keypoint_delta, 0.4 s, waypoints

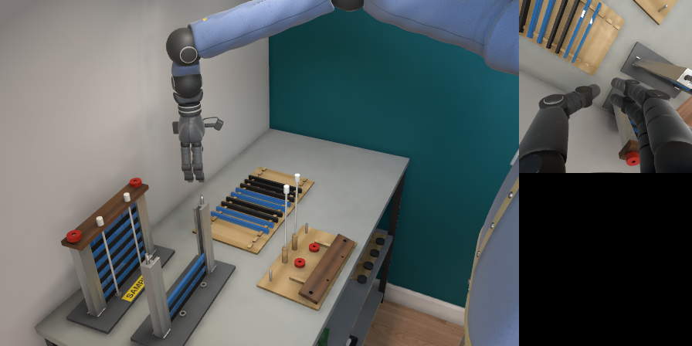R -192 659 1097, 0 100 -5, 0 -5 -100, 17, tips 0 -20 177, 15 19 178, -15 19 178. Base. Camera 907, -1 52 86, 100 2 0

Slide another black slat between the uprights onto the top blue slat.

R580546637506500491487500503t500500500i500500500m500500500 B500500500
